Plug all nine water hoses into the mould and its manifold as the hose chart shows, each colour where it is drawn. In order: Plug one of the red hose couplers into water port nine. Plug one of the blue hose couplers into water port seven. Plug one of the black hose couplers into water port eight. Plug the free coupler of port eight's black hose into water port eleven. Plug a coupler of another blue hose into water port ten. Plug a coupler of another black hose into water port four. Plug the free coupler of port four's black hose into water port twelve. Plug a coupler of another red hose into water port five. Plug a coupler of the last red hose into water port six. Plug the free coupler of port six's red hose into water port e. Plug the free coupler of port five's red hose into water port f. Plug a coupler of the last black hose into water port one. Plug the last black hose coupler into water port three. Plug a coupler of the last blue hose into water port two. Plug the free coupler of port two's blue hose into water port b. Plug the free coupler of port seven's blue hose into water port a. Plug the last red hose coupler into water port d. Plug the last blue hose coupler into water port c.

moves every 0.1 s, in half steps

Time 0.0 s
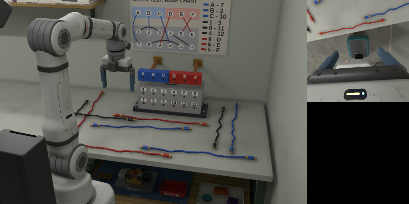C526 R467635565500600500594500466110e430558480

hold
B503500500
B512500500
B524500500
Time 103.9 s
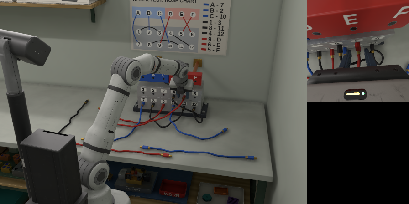C526 R541686654514585551596500473036e476611554

R476470406500542500500
R472482397500550500500
R473494399499552498500
R473504399497550499500
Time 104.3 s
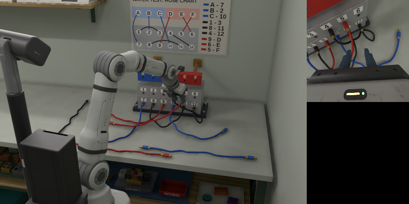C526 R534682630533585542578500438036e463601538

R473512396498548501500
R474520393500548500500
R474528393499548498500
R472534394497548499500
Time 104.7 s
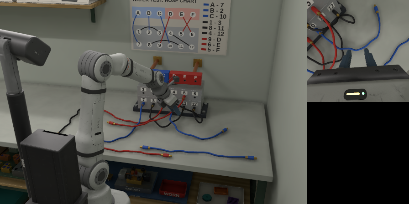C526 R528687607546584528552500414036e452596525

R473538396498548501500
R474542396500552500500
R471544395500554500500
R466548396498558501500
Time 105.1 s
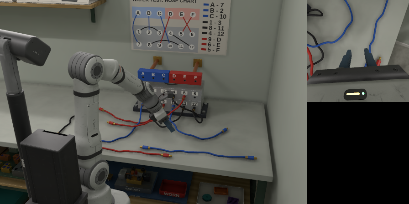C526 R521696585552585509516501401036e446594517

R466552398498560501500
R470558410500554500500
R475560428500544500500
R484552456498528501500
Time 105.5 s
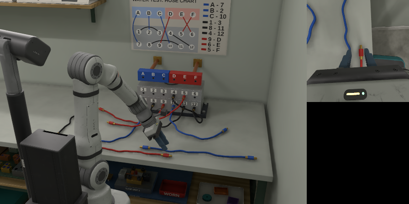C526 R515707568552585491482501402036e445594517

R493538481498514501500
R498520494500506500500
hold
hold
hold
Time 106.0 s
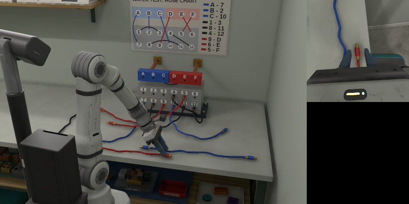C526 R514713565551585487476500403036e448595520

R500500500
R500502500500500500497
R504508500500498500500
R508516502
R508522502
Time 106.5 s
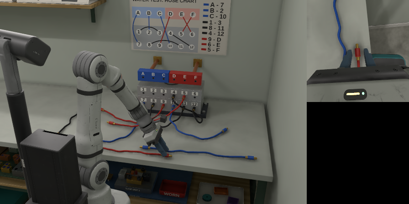C526 R515714565551585488476500403033e449595522

R504522500500500500496
R502518499
R500512500
hold
